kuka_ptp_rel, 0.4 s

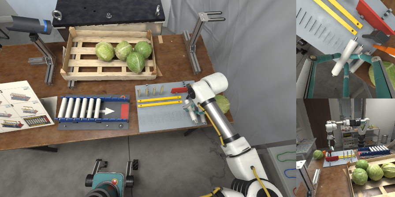R joints 117 81 -109 107 92 -90 98, 513 -527 108, 1 -1 -100, 29 -96 1, 26, tips 0 -22 199, 14 11 198, -14 11 198. Torso joints 252. Base. Camera 227 -263 868, 41 -2 -91, 3 -100 3

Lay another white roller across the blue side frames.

PTP_REL {A1 5.70, A2 -1.53, A3 3.23, A4 1.66, A5 2.93, A6 -7.36, A7 -12.71}
GRIP(11.4)
SET_torso({t1 1.9})
